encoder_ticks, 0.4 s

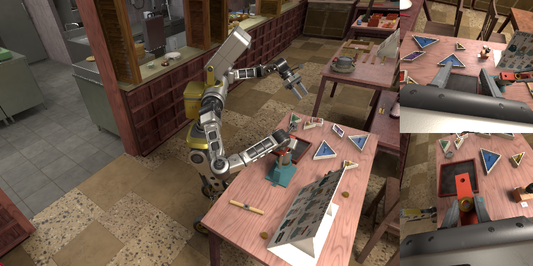R joints 31 64 -21 113 -81 69 -32, 443 -220 225, 31 66 -68, 90 -44 -1, 32. L joints 82 32 -57 108 -118 79 35, 527 38 369, 63 -44 -64, -57 -82 1, 60. Torso joints 432. Base. Camera 223 -1200 1009, -18 78 -60, 98 19 -6
2397,2777,1807,3337,1122,2832,1683,32,2980,2411,1403,3277,710,2943,2444,60,432,0,0,2048

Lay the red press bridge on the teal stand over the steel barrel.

2382,2776,1804,3335,1116,2820,1673,22,2980,2411,1403,3277,710,2943,2444,60,432,0,0,2048
